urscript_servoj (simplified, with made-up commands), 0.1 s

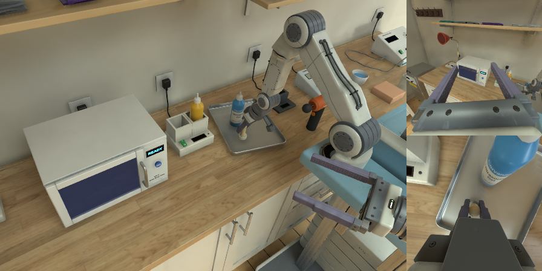R joints 87 46 130 1 -19 -1, 298 -598 54, 1 -39 -92, -100 -5 0, 22. L joints -11 -2 132 111 61 55, 643 -89 513, 40 -91 -7, -90 -41 16, 80. Torso joints 871. Camera 1011 72 937, -43 -57 -70, -83 56 6
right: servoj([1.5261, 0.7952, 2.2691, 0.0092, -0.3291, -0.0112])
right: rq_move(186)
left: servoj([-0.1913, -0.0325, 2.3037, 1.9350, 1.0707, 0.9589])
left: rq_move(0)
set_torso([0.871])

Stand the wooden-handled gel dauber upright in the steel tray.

right: servoj([1.5271, 0.8320, 2.2608, 0.0016, -0.3616, -0.0039])
right: rq_move(201)
